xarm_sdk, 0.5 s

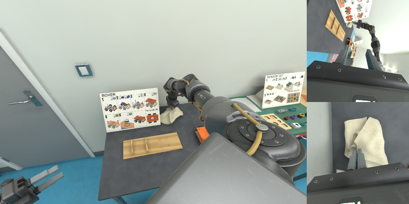R 557 -637 847, 4 -17 -98, -99 13 -6, 2. L 471 130 1056, 9 -98 -17, -1 -17 98, 48. Base. Head -40 42. Camera 115 -54 1563, 57 -48 -67, -64 -77 0
right.set_servo_cartesian([556.8, -636.9, 846.7, -176.2, -9.2, -98.2])
right.set_gripper_position(16)
left.set_servo_cartesian([470.8, 130.4, 1055.7, 99.9, -1.1, 4.8])
left.set_gripper_position(370)
base.move(0.0, 0.0, 0.0)
head.move(-40.1, 42.0)

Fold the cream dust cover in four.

right.set_servo_cartesian([539.9, -639.4, 890.7, -176.3, -9.2, -98.2])
right.set_gripper_position(0)
left.set_servo_cartesian([470.4, 130.3, 1055.9, 99.9, -1.2, 4.8])
